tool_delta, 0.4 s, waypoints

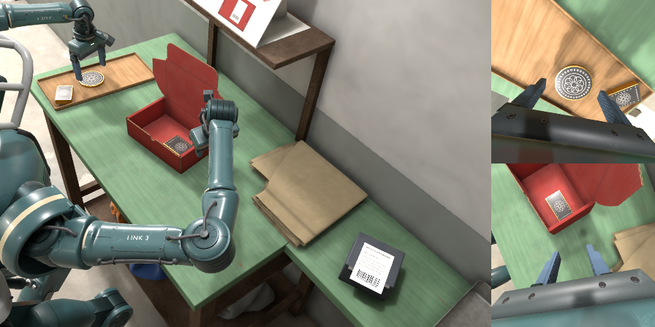R -5 829 829, -10 91 40, 86 -12 49, 50. L -417 929 1256, 0 100 0, -51 0 -86, 98. Base. Camera 1780, 8 72 68, 99 -11 0

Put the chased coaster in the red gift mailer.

R500500500 L498500531500500500499 B500500500
